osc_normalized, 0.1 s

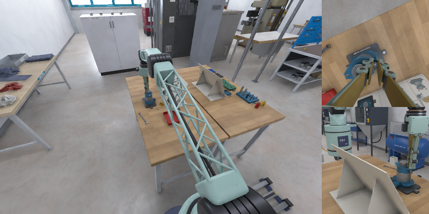R 1130 -47 151, 0 0 -100, 85 -52 0, 12. Camera 59 182 858, 70 -25 -66, -34 -94 0

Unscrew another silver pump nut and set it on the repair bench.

[0.000, 0.000, 0.000, 0.000, 0.000, 0.240, 0.90]
